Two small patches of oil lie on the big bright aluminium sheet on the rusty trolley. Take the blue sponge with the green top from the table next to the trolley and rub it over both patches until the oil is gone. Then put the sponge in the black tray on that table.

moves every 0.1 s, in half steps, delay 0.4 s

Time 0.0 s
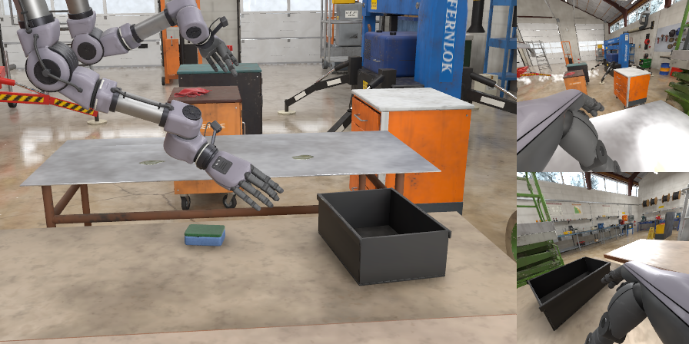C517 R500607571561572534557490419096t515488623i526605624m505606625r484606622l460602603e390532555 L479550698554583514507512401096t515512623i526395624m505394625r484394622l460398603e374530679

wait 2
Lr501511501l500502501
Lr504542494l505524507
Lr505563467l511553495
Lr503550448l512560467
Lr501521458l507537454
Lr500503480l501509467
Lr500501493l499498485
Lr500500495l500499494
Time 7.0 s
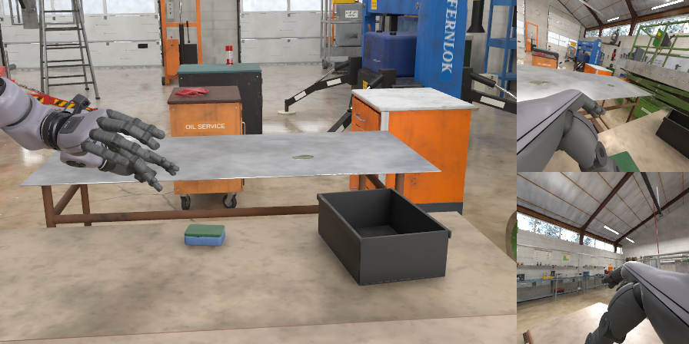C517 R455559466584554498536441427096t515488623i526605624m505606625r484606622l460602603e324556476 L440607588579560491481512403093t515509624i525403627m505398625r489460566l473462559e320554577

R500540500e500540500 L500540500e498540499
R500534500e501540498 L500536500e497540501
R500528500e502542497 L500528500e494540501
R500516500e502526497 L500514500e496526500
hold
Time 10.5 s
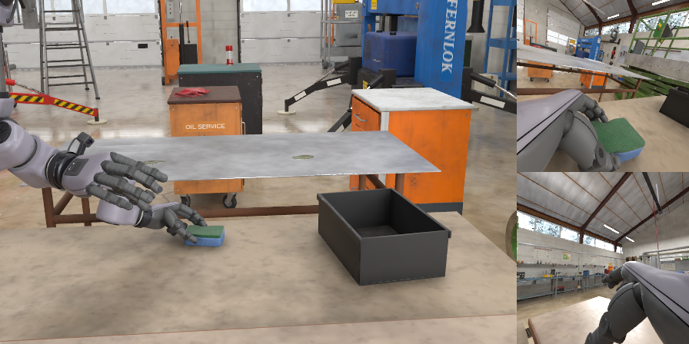C517 R455574466584554498536441427096t515488623i526605624m505606625r484606622l460602603e324573475 L459640585579560491481512403050t515491625i523426625m505425626r489460566l473462560e345575575

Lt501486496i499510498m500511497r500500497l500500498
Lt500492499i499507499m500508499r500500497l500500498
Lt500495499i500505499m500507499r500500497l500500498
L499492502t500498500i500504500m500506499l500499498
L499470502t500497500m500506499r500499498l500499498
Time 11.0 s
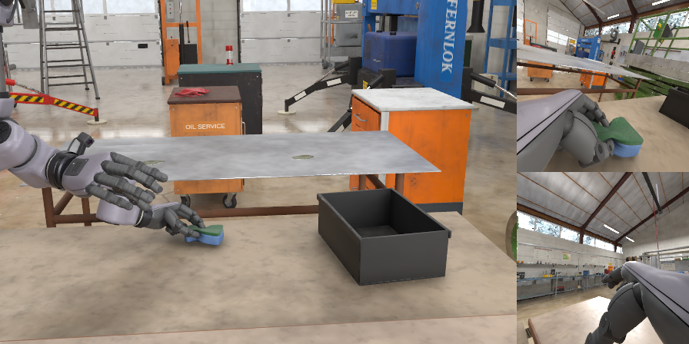C517 R455574466584554498536441427096t515488623i526605624m505606625r484606622l460602603e324573475 L459640585579560491481512403022t516471623i522435624m505433624r489460561l473462556e345575575

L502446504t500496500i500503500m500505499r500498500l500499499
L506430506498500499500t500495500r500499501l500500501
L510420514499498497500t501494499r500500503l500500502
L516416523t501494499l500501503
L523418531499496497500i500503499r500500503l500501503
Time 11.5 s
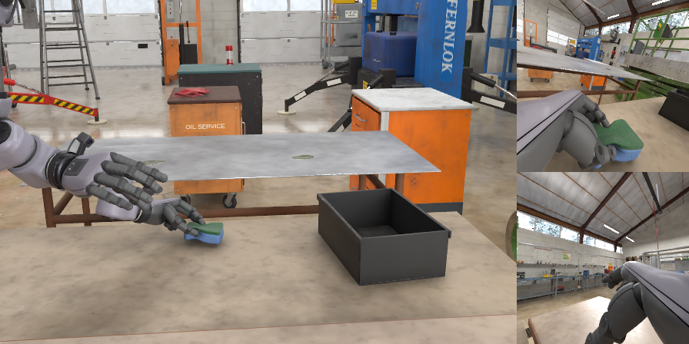C517 R455574466584554498536441428096t515488623i526605624m505606625r484606622l460602603e324573475 L459634586579561491481511403032t514480625i522435626m505432626r488459558l473461553e342575576

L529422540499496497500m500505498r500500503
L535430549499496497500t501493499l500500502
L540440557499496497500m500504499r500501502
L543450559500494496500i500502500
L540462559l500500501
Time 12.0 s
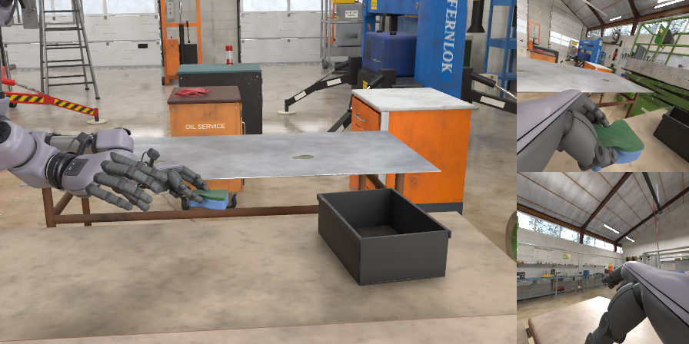C517 R455574466584554498536441428096t515488623i526605624m505606625r484606622l460602603e324573475 L464612592580559493484511402035t514483625i522434626m505432626r489459562l473462556e340575583

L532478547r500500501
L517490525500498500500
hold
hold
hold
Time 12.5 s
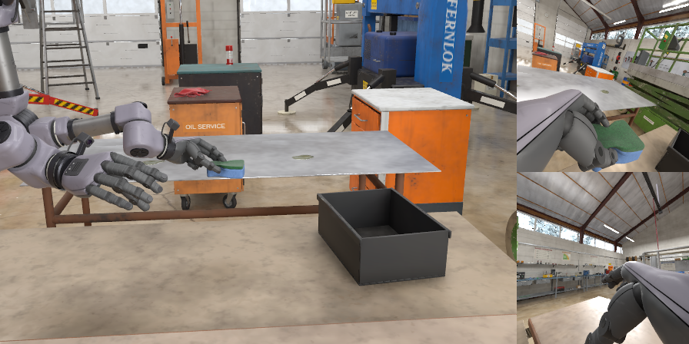C517 R455574466584554498536441427096t515488623i526605624m505606625r484606622l460602603e324573475 L474600607582557496487511401036t515484625i522433626m505431627r489460564l473462558e350574599

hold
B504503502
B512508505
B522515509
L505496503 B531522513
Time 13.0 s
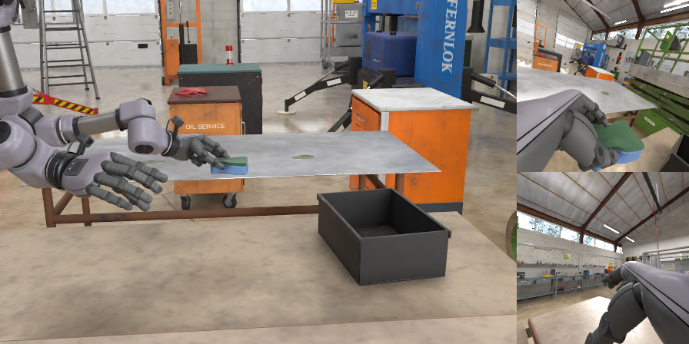C517 R455574466584554498536441427096t515488623i526605624m505606625r484606622l460602603e324573475 L475600608582557497488511401036t515484625i522433626m505431627r489460565l473462558e351574599

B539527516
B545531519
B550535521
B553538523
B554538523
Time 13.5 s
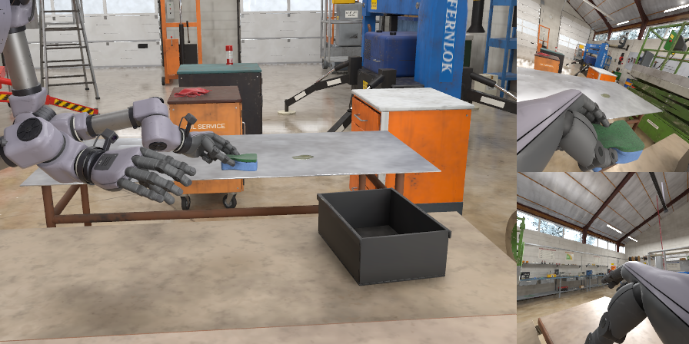C517 R470574478584554501539441429096t515488623i526605624m505606625r484606622l460602603e339573483 L484600621582557500492511401037t515484625i522433626m505431627r489460565l473462558e361574608

B554537523
B552535522
B548533520
B542530518
B533524514
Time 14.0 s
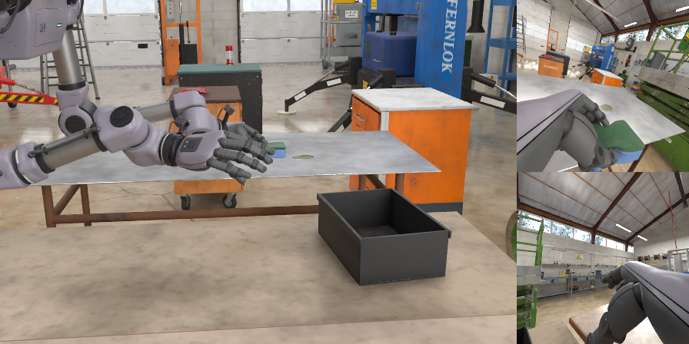C517 R503574509584554508544441432096t515488623i526605624m505606625r484606622l460602603e371573503 L505600653582557507500511401037t515484625i522433626m505431627r489460565l473462558e383574629

B525517511
B516511507
B506504503
hold
hold
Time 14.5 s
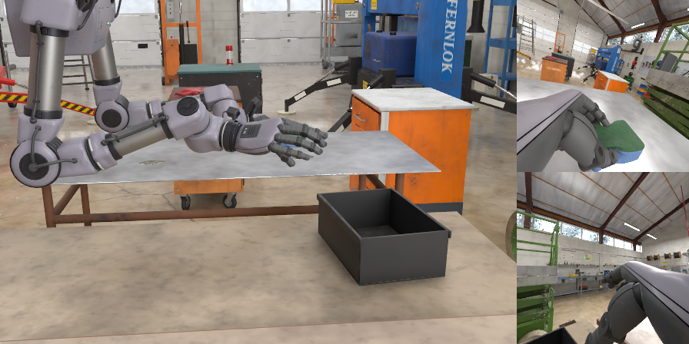C517 R525574534583554513549441435096t515488623i526605624m505606625r484606622l460602603e394573520 L518600677581557512506511401037t515484625i522433626m505431627r489460565l473462558e398574646

hold
hold
hold
hold
L511504524500498500500
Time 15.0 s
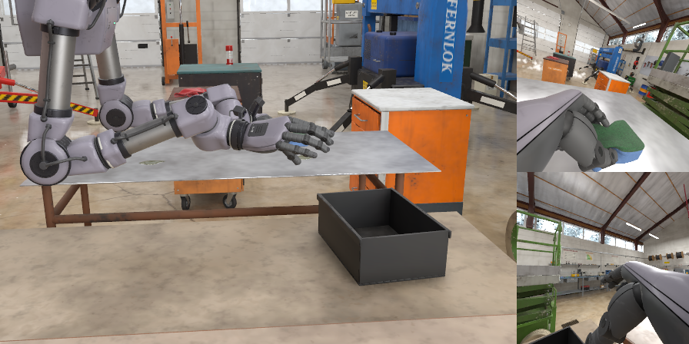C517 R526574535583554513549441435096t515488623i526605624m505606625r484606622l460602603e396573521 L519600679581557512507511401037t515484625i522433626m505431627r489460565l473462558e399574647

L522508550499496502500
L530512567501496503500
L534520572501496503500
L533532571501494503500
L528540563500494504500
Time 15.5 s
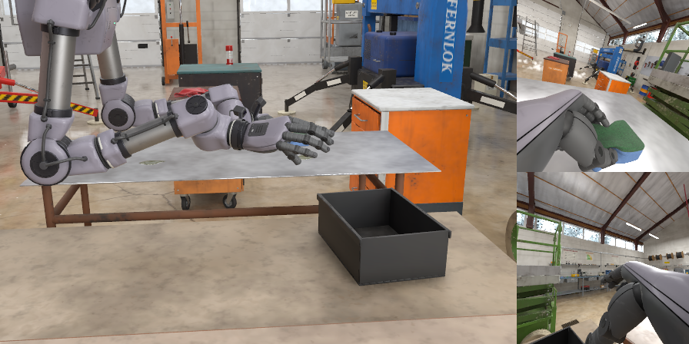C517 R526574535583554513549441436096t515488623i526605624m505606625r484606622l460602603e396573521 L521601684581558513508511401037t515484625i522433626m505431627r489460565l473462558e402573651

L522546547498494503500
L513548532499496502500
L506546516
L503536507
L502520501
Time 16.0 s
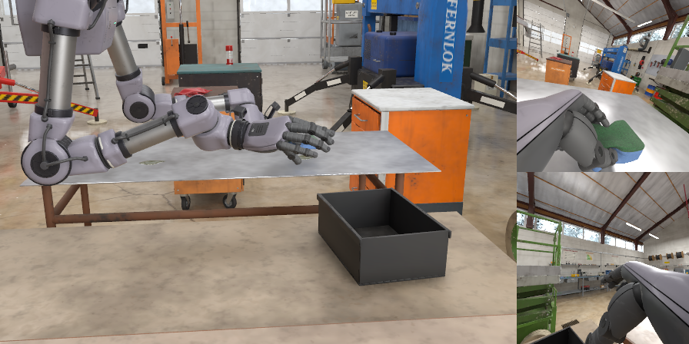C517 R527574536583554513549441435096t515488623i526605624m505606625r484606622l460602603e396573521 L529610701579560516512511401037t515484625i522433626m505431627r489460565l473462558e414570660

hold
hold
hold
L499502502
L503506509500498500500
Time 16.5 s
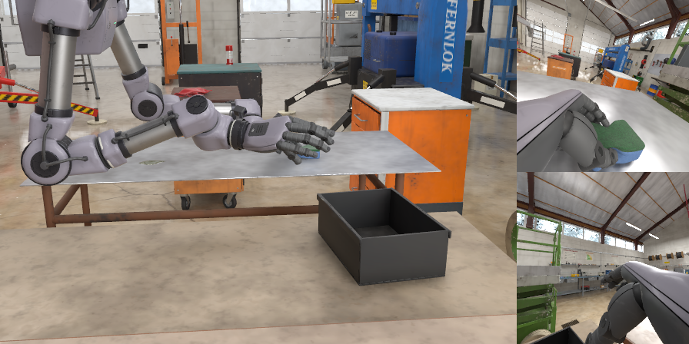C517 R527574536583554513549441435096t515488623i526605624m505606625r484606622l460602603e396573521 L530617704578560517513511401037t515484625i522433626m505431627r489460565l473462558e418569659

L504508519
L495504530
L481500533
L469502518
L468502494
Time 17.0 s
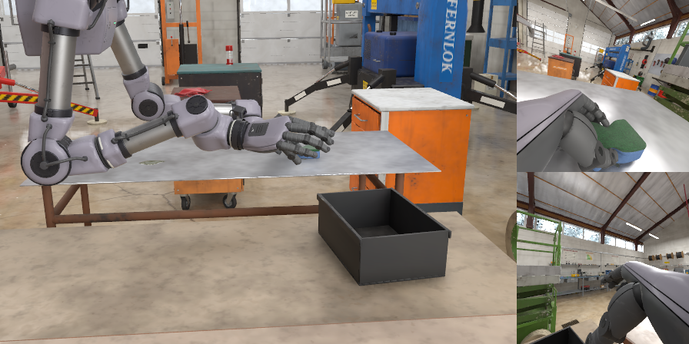C517 R527574535583554513549441436096t515488623i526605624m505606625r484606622l460602603e396573521 L531618705578560518514511402037t515484625i522433626m505432627r489460565l473462558e419569660

L478504467
L490504449
L508504443
L521504445
L533502460
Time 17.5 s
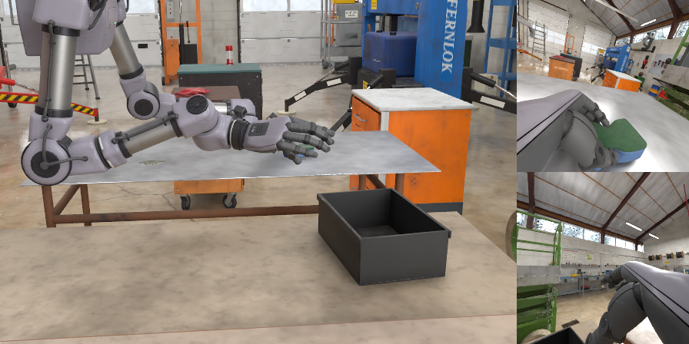C517 R527574536583554513549441435096t515488623i526605624m505606625r484606622l460602603e396573521 L525618707578560518514511402037t515484625i522433626m505431627r489460565l473462558e413569662

L540504478
L539502502
L534502522
L522502540
L507502552
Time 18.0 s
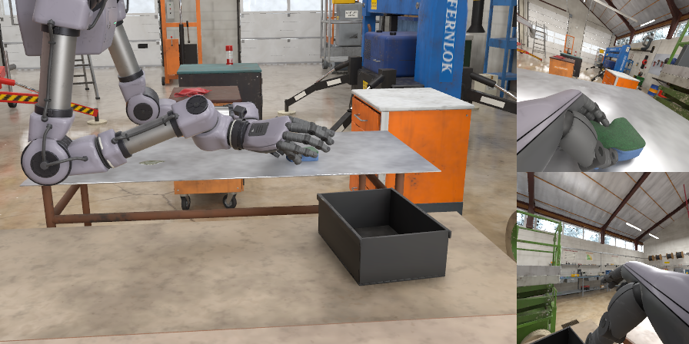C517 R526574536583554513549441435096t515488623i526605624m505606625r484606622l460602603e396573521 L531618696578560518514511402037t515484625i522432626m505431627r489460565l473462558e418571654

L489502557
L476502551
L465502539
L459502519
L460504496
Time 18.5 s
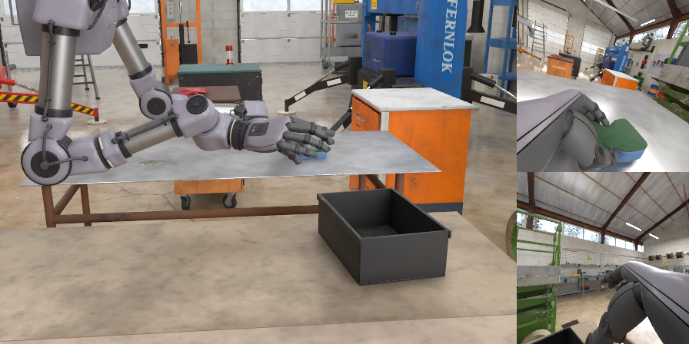C517 R527574536583554513549441435096t515488623i526605624m505606625r484606622l460602603e396573521 L535618706578560518514511402037t515484625i522432626m505432627r489460565l473462558e424567660

L466504476
L478504457
L491504444
L508504441
L521504445
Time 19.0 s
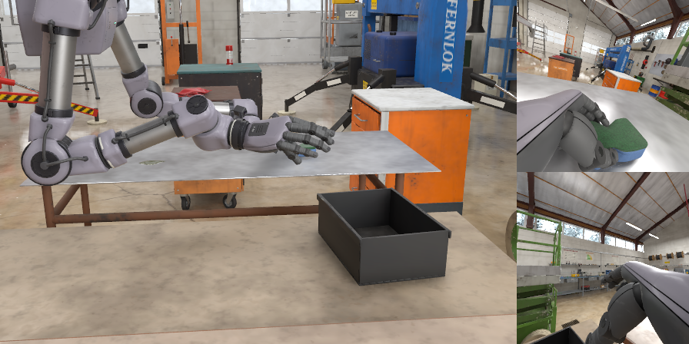C517 R527574536583554513549441435096t515488623i526605624m505606625r484606622l460602603e396573521 L526618709578560518514511402037t515484625i522432626m505431627r489460565l473462558e414568663

L533502460
L540502476
L540502500
L535502520
L522502540
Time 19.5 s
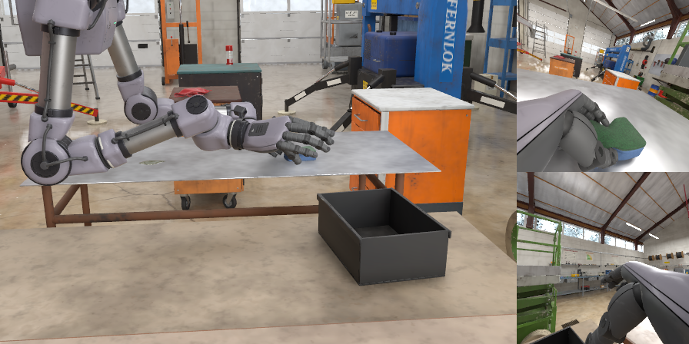C517 R527574536583554513549441435096t515488623i526605624m505606625r484606622l460602603e396573521 L528618697578560518514511402037t515484625i522432626m505431627r489460565l473462558e416571654

L508502550
L488502552
L474502540
L466502519
L471504498
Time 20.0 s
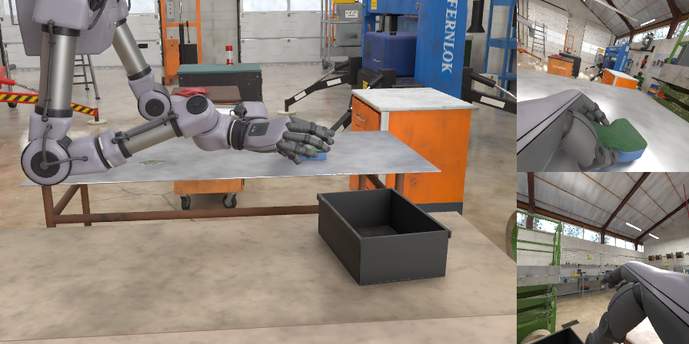C517 R527574535583554513549441435096t515488623i526605624m505606625r484606622l460602603e396573521 L536618703578560518514511402037t515484625i522432626m505432627r489460565l473462558e424568658

L482504491
hold
hold
L474486493499498502500
L447470490499496502500
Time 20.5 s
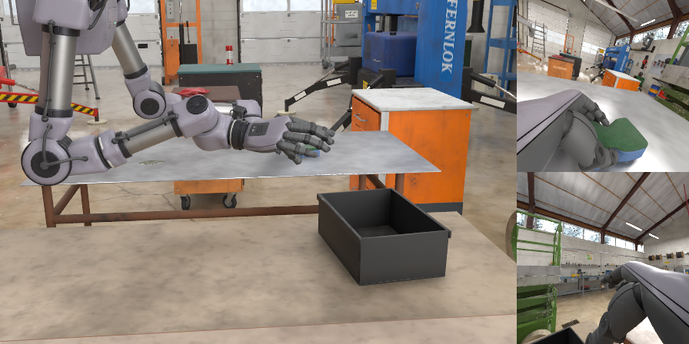C517 R527574536583554513549441436096t515488623i526605624m505606625r484606622l460602603e396573521 L530618708578560518514511402037t516484625i522432626m505431627r489460565l473462558e418568662

L424466489500494500500
L417470489500492500500
L407474485500488500500
L401478484501488498500
L401484484501488498500
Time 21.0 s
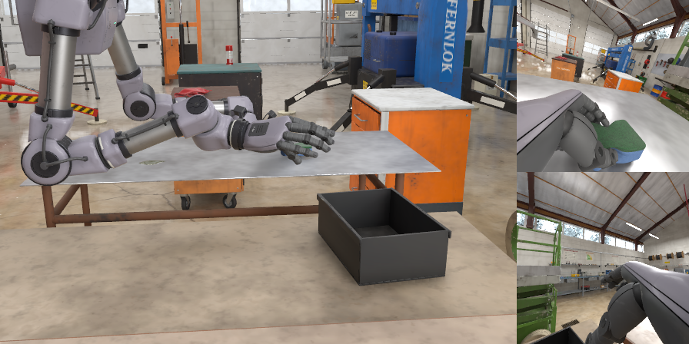C517 R526574536583555513549441436096t515488623i526605624m505606625r484606622l460602603e396573520 L520614706577561520517511402037t515484625i522433626m505431627r489460565l473462558e407570663

L398486484500486500500
L398488484500486500500
L398492484501486498500
L400494485501486498500
L398496484500486500500
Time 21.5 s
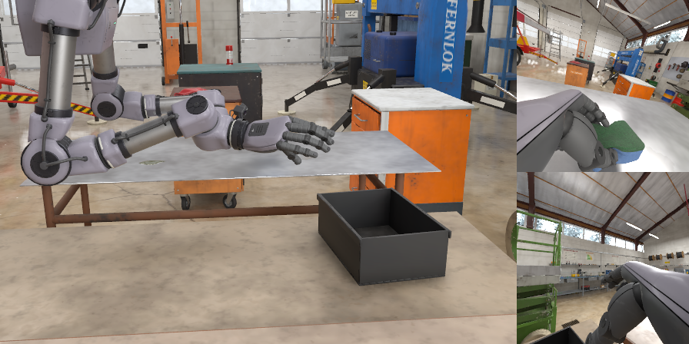C517 R527574536583554514549441436096t515488623i526605624m505606625r484606622l460602603e396573520 L494609702574561528527511404037t515484625i522433626m505431627r489460565l473462558e384568665

L400498485500486500500
L400500485500484500500
L398500484500484500500
L398502484500486500500
L399506487500486500500
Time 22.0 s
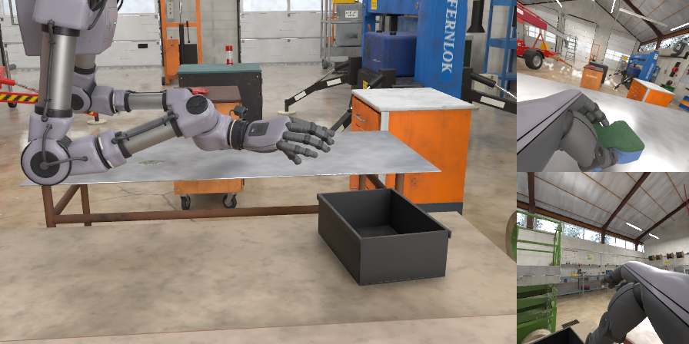C517 R527574536583554514549441436096t515488623i526605624m505606625r484606622l460602603e396573520 L466607699570561537539511409037t515484625i522433626m505431627r489460565l473462558e363562664

L402508486500486500500
L400510485500486500500
L398514484502486501500
L402518486502486501500
L406522487500488500500
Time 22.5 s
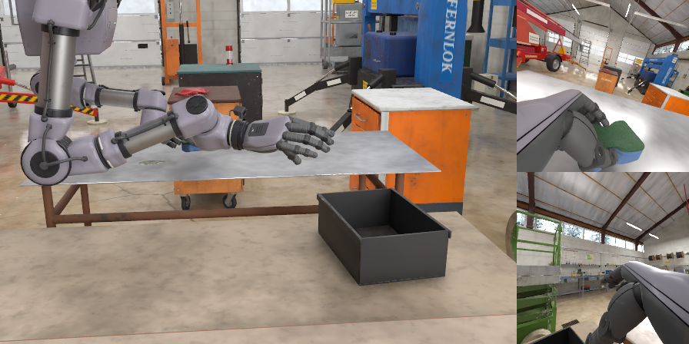C517 R527574536583554513549441436096t515488623i526605624m505606625r484606622l460602603e396573520 L436608695564561547552511415037t515484625i522433626m505431627r489460565l473462558e346552660

L418524487500490500500
L433524490500492500500
L452526493500494500500
L467524495
L482516498
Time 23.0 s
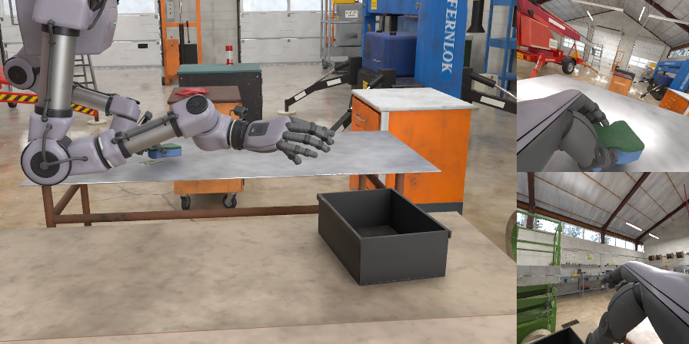C517 R526574536583555513549441435096t515488623i526605624m505606625r484606622l460602603e396573521 L413613692559561553560511421037t515484625i522433626m505431627r489460565l473462558e333543652

hold
hold
hold
L500504504
L497506515
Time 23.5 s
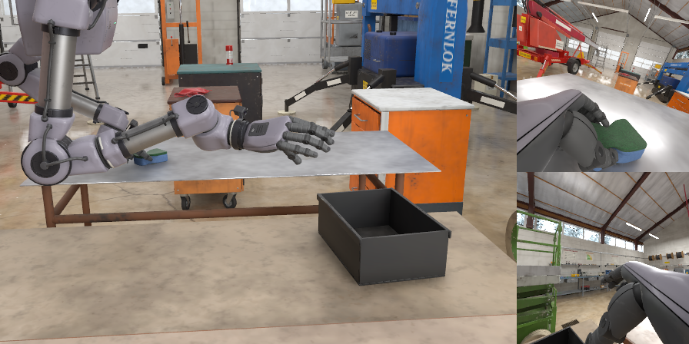C517 R527574536583554513549441435096t515488623i526605624m505606625r484606622l460602603e396573521 L406618691558560555562511422037t515484625i522433626m505431627r489460565l473462558e331541648

L489504524
L475502524
L466502512
L469502489
L485502469
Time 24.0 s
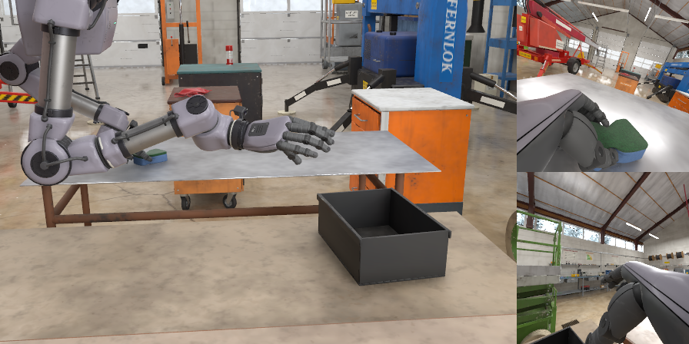C517 R527574535583554513549441436096t515488623i526605624m505606625r484606622l460602603e396573521 L405618693558561555562511422037t516484625i522433626m505432627r489460565l473462558e331541652

L509502453
L529502452
L543502459
L550502475
L552502493
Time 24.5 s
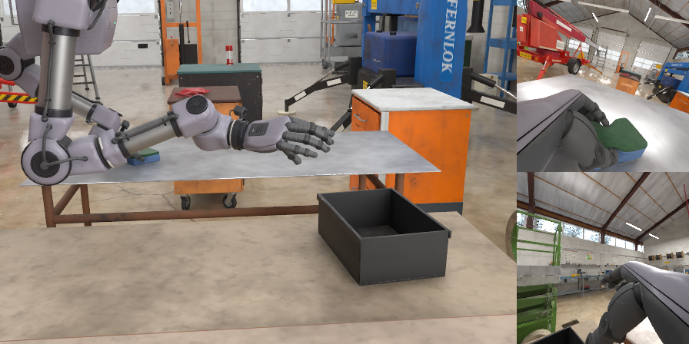C517 R526574536583554513549441435096t515488623i526605624m505606625r484606622l460602603e396573521 L400618690557561555562511422037t515484625i522432626m505431627r489460565l473462558e328539646

L542502513
L528502530
L509502544
L491502551
L473500549
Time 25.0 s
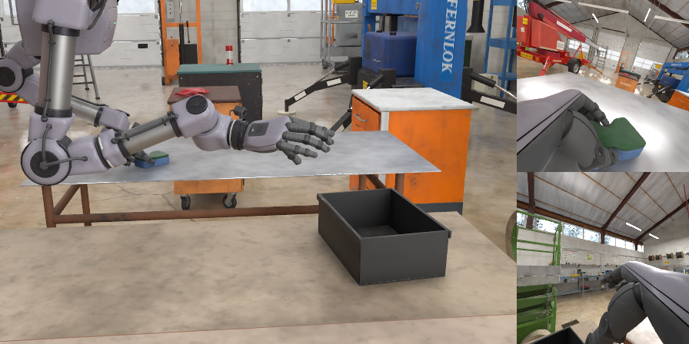C517 R527574535583554513549441435096t515488623i526605624m505606625r484606622l460602603e396573521 L411618686557561555562511422037t515484625i522432626m505431627r489460565l473462558e333546638

L460500540
L453502524
L453502506
L461502487
L475502469
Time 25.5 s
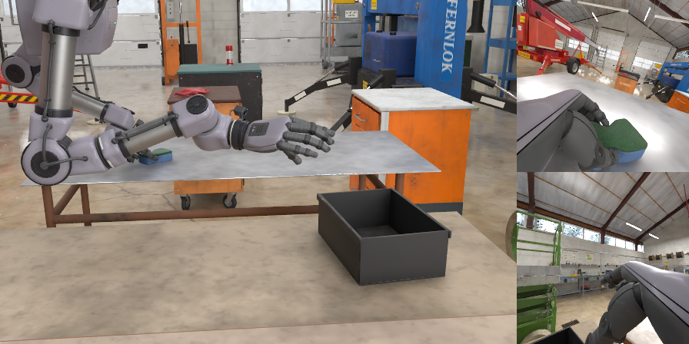C517 R527574536583554513549441435096t515488623i526605624m505606625r484606622l460602603e396573521 L407618697558561554562511422037t515484625i522432626m505432627r489460565l473462558e333541656

L493502455
L512502448
L529502452
L545502460
L551502476
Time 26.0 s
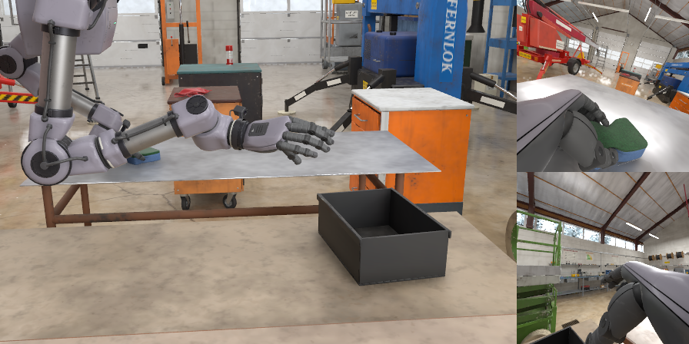C517 R526574536583554513549441435096t515488623i526605624m505606625r484606622l460602603e396573521 L399618692558561555562511422037t516484625i522432626m505431627r489460565l473462558e329538650

L549502494
L542502513
L528502530
L511502543
L491500551
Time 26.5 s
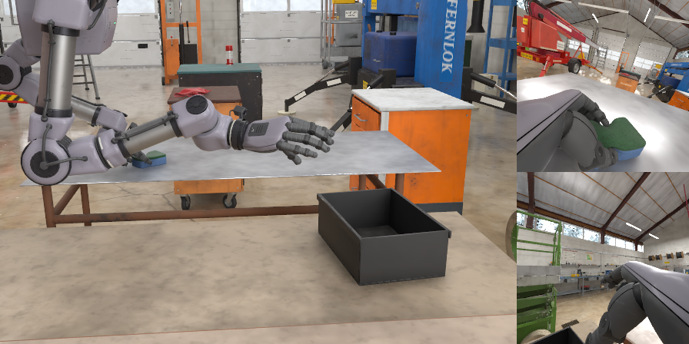C517 R526574535583554513549441435096t515488623i526605624m505606625r484606622l460602603e396573521 L409618684557561555562511423037t515484625i522432626m505431627r489460565l473462558e332545637

L472500546
L460502532
L460502510
L472502489
L483502482
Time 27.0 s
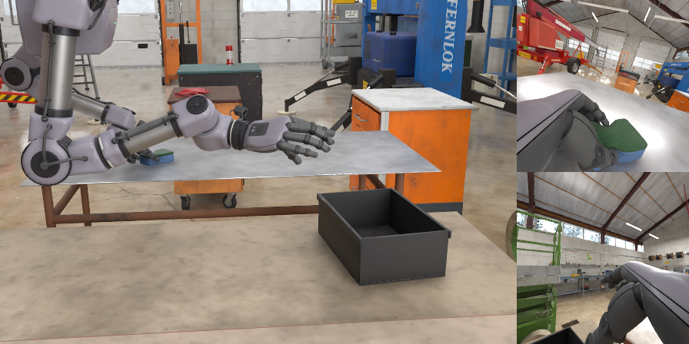C517 R527574536583554513549441435096t515488623i526605624m505606625r484606622l460602603e396573521 L409618694558561555562511422037t515484625i522432626m505432627r489460565l473462558e334543652

hold
hold
hold
L515478495500502500500
L534458491500504500500
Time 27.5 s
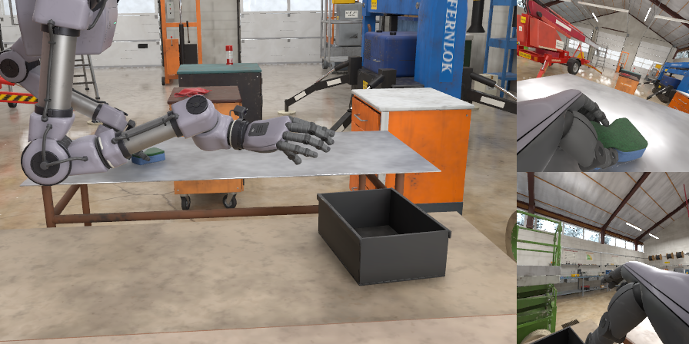C517 R527574536583554513549441436096t515488623i526605624m505606625r484606622l460602603e396573521 L403618694558561555562511422037t516484625i522432626m505431627r489460565l473462558e331540652

L557454489500506500500
L575460487500508500500
L587468483500510500500
L593474482500510500500
L595478483500508500500
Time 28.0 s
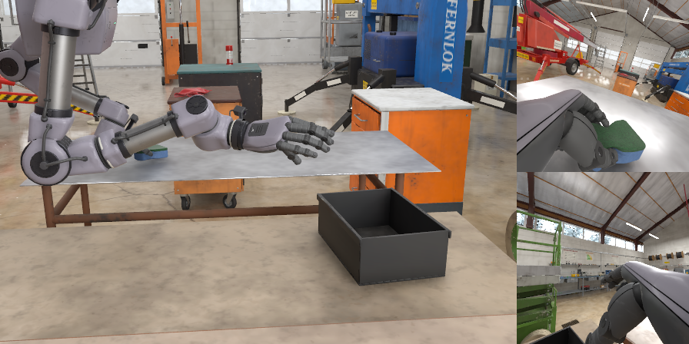C517 R526574536583554513549441435096t515488623i526605624m505606625r484606622l460602603e396573521 L410611692559561553560511421037t515484625i522433626m505431627r489460565l473462558e331539654

L596482484500508500500
L597486482500508500500
L597486482500508500500
L596488481499508497500
L597490482499506497500
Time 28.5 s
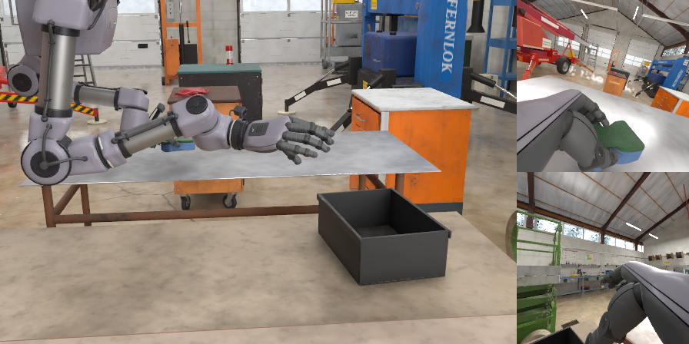C517 R527574536583554513549441435096t515488623i526605624m505606625r484606622l460602603e396573521 L434605688562561548553511416037t515484625i522433626m505431627r489460565l473462558e341552648

L598492480500506500500
L598492480500506500500
L595492483500506500500
L592494483
L587494483500504500500
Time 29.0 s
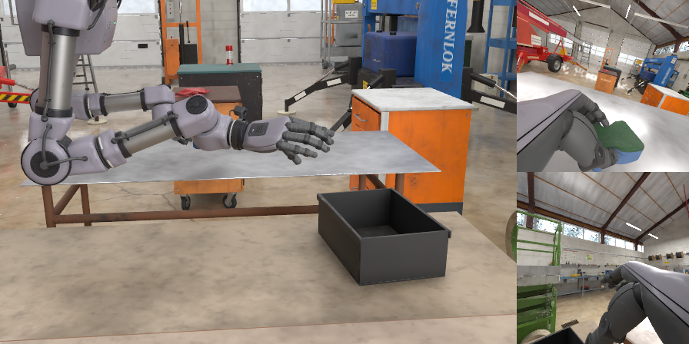C517 R527574536583554513549441435096t515488623i526605624m505606625r484606622l460602603e396573521 L461602682565561544548511413037t515484625i522433626m505431627r489460565l473462558e360566637

L575496484500504500500
L541498491
L514500497
hold
hold
